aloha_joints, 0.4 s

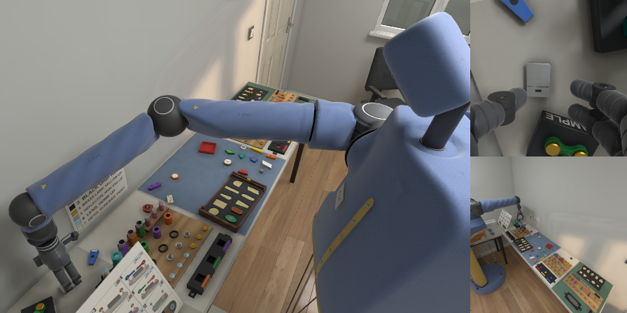R joints 89 2 -117 54 -67 14 -2, 942 40 906, -1 0 -100, -85 53 1, 46, tips 0 -35 176, 15 33 178, -15 34 178. Torso joints 844. Base. Camera 383 504 1901, 6 -77 -63, -99 -14 7
[1.550, 0.036, -2.045, 0.947, -1.168, 0.252, -0.043, 0.30, 0.000, -0.035, 0.176, 0.015, 0.033, 0.178, -0.015, 0.034, 0.178, 0.844, 0.000, 0.000, 0.000]

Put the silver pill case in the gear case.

[1.522, 0.019, -2.066, 0.876, -1.143, 0.258, -0.088, 0.30, 0.000, -0.035, 0.176, 0.015, 0.033, 0.178, -0.015, 0.034, 0.178, 0.844, 0.000, 0.000, 0.000]
